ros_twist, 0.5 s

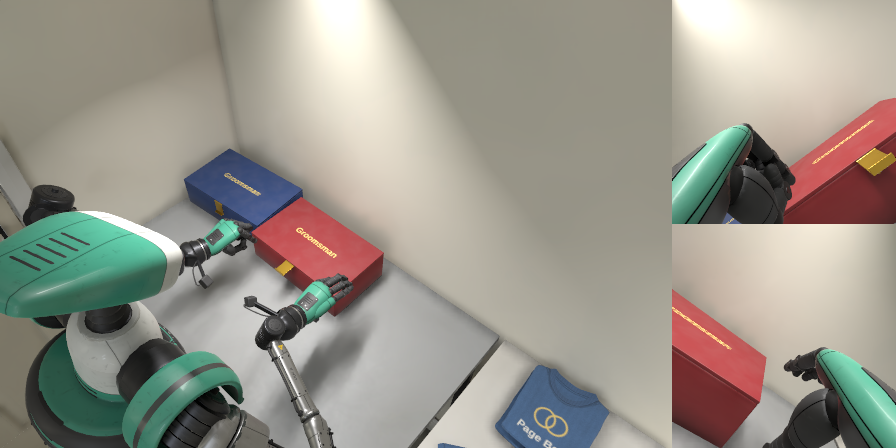R 491 -104 132, 59 1 -81, 81 1 59, 96, tips 15 -12 123, 21 104 125, 4 106 125, -12 107 122, -28 104 102. L 486 175 145, 72 -10 -68, -68 10 -73, 0, tips 21 -44 80, 18 -47 124, 6 -43 74, -10 -40 66, -22 -39 60. Base. Camera -43 -644 1205, 50 47 -73, 68 -73 -1

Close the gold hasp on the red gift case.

right_twist: {linear: {x: -0.006, y: -0.131, z: 0.010}, angular: {x: 0.01, y: 0.20, z: -0.01}}
right_gripper: {position: 0.096}
right_thumb: {thumb_x: 0.000, thumb_y: 0.000, thumb_z: 0.000}
right_index: {index_x: 0.000, index_y: 0.000, index_z: 0.000}
right_middle: {middle_x: 0.000, middle_y: 0.000, middle_z: 0.000}
right_ring: {ring_x: 0.000, ring_y: 0.000, ring_z: 0.000}
right_little: {little_x: 0.000, little_y: 0.000, little_z: 0.000}
left_twist: {linear: {x: 0.009, y: -0.109, z: -0.010}, angular: {x: 0.00, y: -0.02, z: -0.02}}
left_gripper: {position: 0.000}
left_thumb: {thumb_x: 0.000, thumb_y: 0.000, thumb_z: 0.000}
left_index: {index_x: 0.000, index_y: 0.000, index_z: 0.000}
left_middle: {middle_x: 0.000, middle_y: 0.000, middle_z: 0.000}
left_ring: {ring_x: 0.000, ring_y: 0.000, ring_z: 0.000}
left_little: {little_x: 0.000, little_y: 0.000, little_z: 0.000}
cmd_vel: {linear: {x: 0.000, y: 0.000}, angular: {z: 0.000}}
